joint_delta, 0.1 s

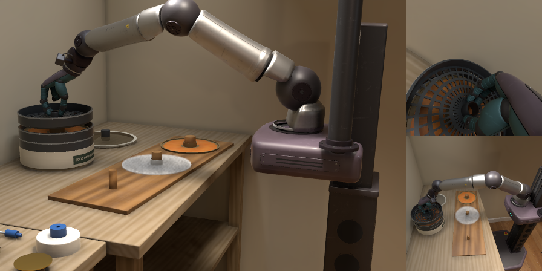R joints -17 60 -43 56 -128 -41 156, 788 -5 1018, 0 0 -100, 100 -4 0, 22, tips 15 26 124, 24 62 125, 6 63 125, -10 43 56, -22 42 51. Torso joints 723. Base. Camera -122 1390 1344, 29 -93 -24, -95 -31 2

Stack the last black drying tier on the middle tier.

R503499509510510511489485t501521494i498490497m500489495r500500500l501499501 B500500500
